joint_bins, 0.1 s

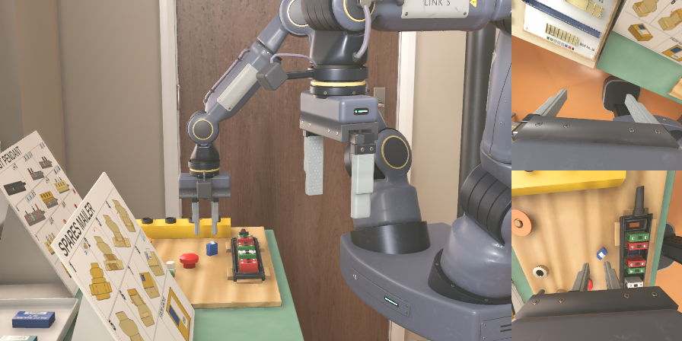R joints -9 24 -36 110 -6 42 88, 394 -356 76, 0 0 -100, -95 30 0, 27. L joints 6 14 -2 74 -19 90 -9, 450 369 317, 0 0 -100, 0 -100 0, 110. Torso joints 486. Base. Camera 840 1131 523, -35 -92 -20, -93 36 0

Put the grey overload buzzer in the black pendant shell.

128 141 132 108 134 137 131 62 128 128 128 128 128 128 128 255 128 128 128 128
